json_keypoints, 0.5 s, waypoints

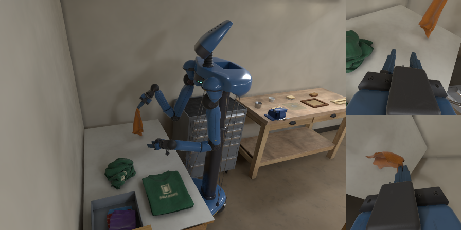R 504 -299 335, 63 -7 -78, 69 -41 60, 2. L 453 23 158, 57 -71 -41, -78 -62 0, 40. Base. Camera 669 1450 1206, -23 -85 -48, -97 25 3
{"right": {"points": [428.5, -290.5, 427.8, 496.0, -294.6, 328.1, 511.3, -303.6, 341.2]}, "left": {"points": [385.0, 109.2, 207.0, 429.7, 4.7, 158.2, 476.8, 42.2, 158.0]}, "base": [0.0, 0.0, 0.000]}

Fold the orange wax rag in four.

{"right": {"points": [478.4, -220.2, 454.3, 548.7, -219.2, 356.3, 565.8, -223.9, 371.3]}, "left": {"points": [385.3, 109.2, 206.8, 430.0, 4.7, 158.0, 477.1, 42.2, 157.9]}, "base": [0.1, -0.2, 0.000]}
